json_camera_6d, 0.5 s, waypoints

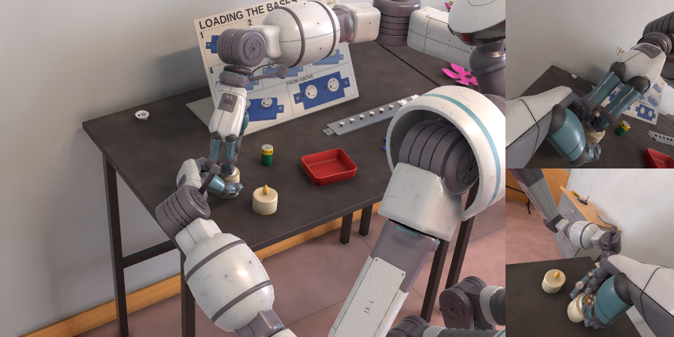R -52 -16 1865, -4 79 61, -34 57 -75, 16, tips 21 41 152, 30 77 154, 6 78 154. L -60 26 1891, 65 7 76, 64 48 -59, 47, tips 22 -25 153, 30 -92 155, 6 -94 155. Camera 1214, 4 -79 -61
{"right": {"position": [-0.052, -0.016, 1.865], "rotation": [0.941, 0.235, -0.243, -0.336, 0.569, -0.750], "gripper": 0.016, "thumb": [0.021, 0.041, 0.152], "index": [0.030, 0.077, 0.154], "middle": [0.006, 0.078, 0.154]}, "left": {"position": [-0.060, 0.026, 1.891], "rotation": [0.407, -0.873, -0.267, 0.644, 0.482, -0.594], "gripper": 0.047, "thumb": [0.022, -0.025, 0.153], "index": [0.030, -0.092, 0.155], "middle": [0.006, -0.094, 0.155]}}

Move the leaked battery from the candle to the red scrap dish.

{"right": {"position": [-0.047, -0.051, 1.839], "rotation": [0.941, 0.235, -0.243, -0.336, 0.570, -0.750], "gripper": 0.001, "thumb": [0.023, 0.056, 0.147], "index": [0.029, 0.067, 0.151], "middle": [0.006, 0.073, 0.152]}, "left": {"position": [-0.060, 0.026, 1.890], "rotation": [0.406, -0.874, -0.267, 0.644, 0.481, -0.595], "gripper": 0.032, "thumb": [0.025, -0.054, 0.145], "index": [0.029, -0.075, 0.151], "middle": [0.006, -0.086, 0.153]}}
